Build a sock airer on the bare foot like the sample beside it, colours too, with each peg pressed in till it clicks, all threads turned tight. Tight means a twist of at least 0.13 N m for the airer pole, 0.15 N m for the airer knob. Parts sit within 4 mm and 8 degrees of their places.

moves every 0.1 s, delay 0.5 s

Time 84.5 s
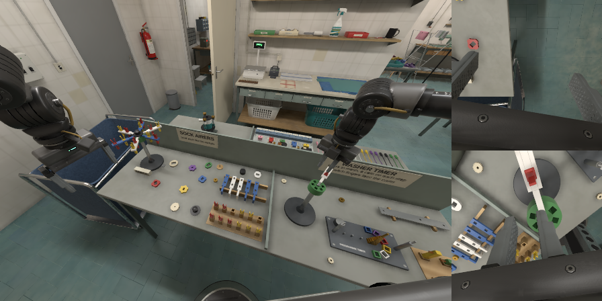C543 R595616347500600501558501419024e632530302 L402591322500600500448500414110e364508276

R443533483500516501500e453523531
R444533484500517501500
R443533483500517500500
R444533483500517500500
R445532483500517501500
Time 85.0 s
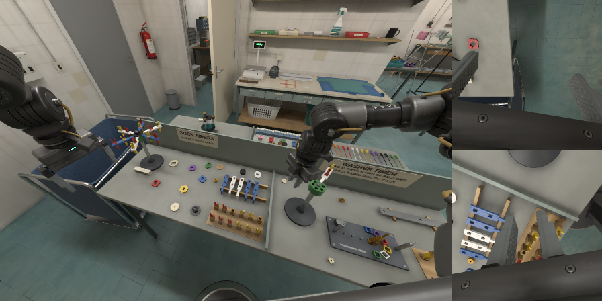C543 R563633338500600500528500404024e611538322 L402591322500600500448500414110e364508275

R445533484500517501500e442529511
R445533484500516500500e440531506
R449530485500515500500e445531501
R454526486500513501500e454528497
R469521490501509501500
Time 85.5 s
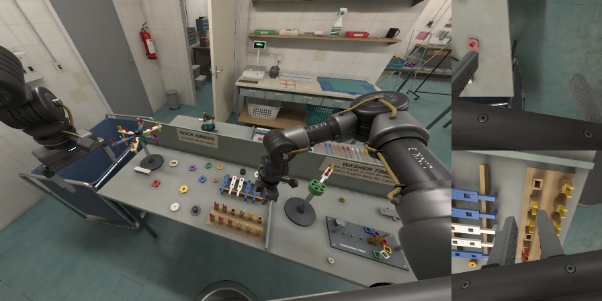C543 R534650329500600500498500400024e583554334 L402591322500600500448500414110e364508275

R484517495501505500500
R495510498500502500500
hold
hold
hold
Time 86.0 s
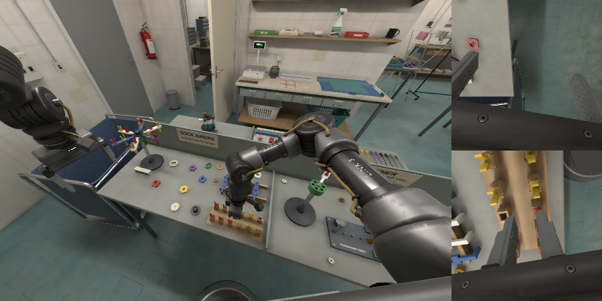C543 R509665322500600500474500404024e561566335 L402591322500600500448500414110e365508275

R500500500
R500503500
R501512500
R501519500
R500519500
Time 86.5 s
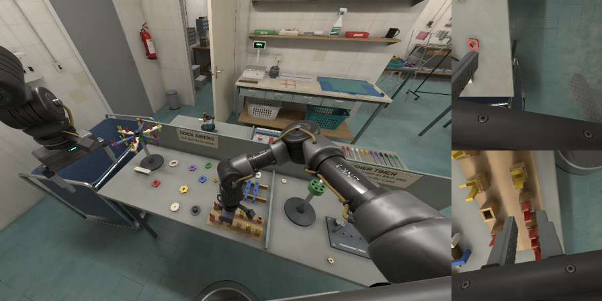C543 R504670321500600500469500405024e555570334 L402591322500600500448500414110e364508275

R500514500
R500509500
R500506500501500500476
hold
hold
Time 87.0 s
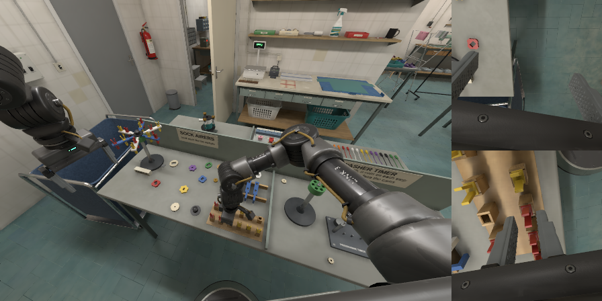C543 R505675321500600500469500405024e555575334 L402591322500600500448500414110e364508275

hold
hold
hold
R500497500
R500490500
